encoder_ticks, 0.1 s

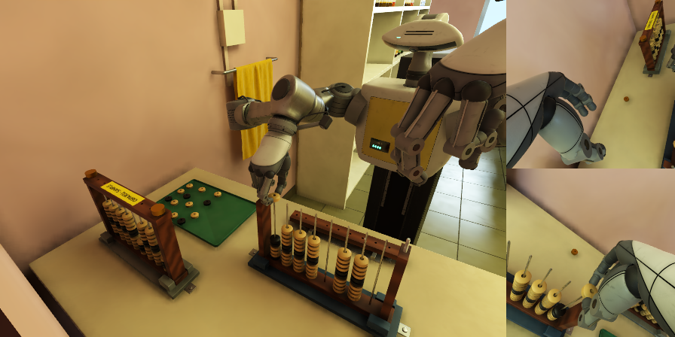R joints 79 47 -53 116 61 -94 69, 654 -75 220, 0 0 -100, 99 16 0, 10, tips 17 32 122, 18 69 123, 7 48 70, -11 46 62. L joints 98 58 -46 84 91 -91 21, 703 211 433, 0 0 -100, -87 50 0, 54, tips 13 -16 134, 26 -86 135, 6 -86 135, -11 -44 71. Torso joints 588. Base. Camera 1015 250 577, -59 -64 -49, -71 70 -6
2947,2580,1448,3363,2740,978,2835,10,17,32,122,18,69,123,7,48,70,-11,46,62,3159,2707,1521,3000,3080,1009,2285,54,13,-16,134,26,-86,135,6,-86,135,-11,-44,71,588,0,0,2048

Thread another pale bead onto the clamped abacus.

2934,2579,1441,3369,2726,985,2839,0,16,36,121,18,64,122,7,48,70,-11,46,62,3159,2707,1521,3000,3080,1009,2285,54,12,-15,134,26,-86,135,7,-86,135,-11,-44,72,588,0,0,2048
